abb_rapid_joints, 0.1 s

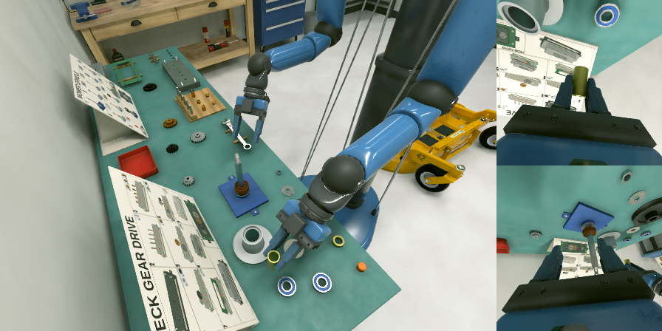R joints -9 -13 108 21 -61 -34, 466 -88 150, 51 39 -76, -61 79 -1, 64. L joints 9 2 91 2 -45 -3, 605 290 156, 74 8 -67, -12 99 0, 26. Torso joints 845. Base. Camera 722 446 673, -29 -60 -75, -86 50 -7
T_ROB_R: MoveAbsJ [-8.6,-13.0,108.4,20.7,-60.5,-33.9], vmax, fine, tool0;
T_ROB_R: g_MoveTo 64.0;
T_ROB_L: MoveAbsJ [8.8,1.5,91.3,2.4,-45.1,-3.1], vmax, fine, tool0;
T_ROB_L: g_MoveTo 26.2;
Set_torso [845.0];
Set_base [0.0,0.0,0.0];

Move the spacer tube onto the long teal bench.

T_ROB_R: MoveAbsJ [-18.8,-9.4,99.1,11.4,-48.2,-17.1], vmax, fine, tool0;
T_ROB_L: MoveAbsJ [12.8,5.5,78.8,0.2,-36.4,-0.3], vmax, fine, tool0;
T_ROB_L: g_MoveTo 0.4;
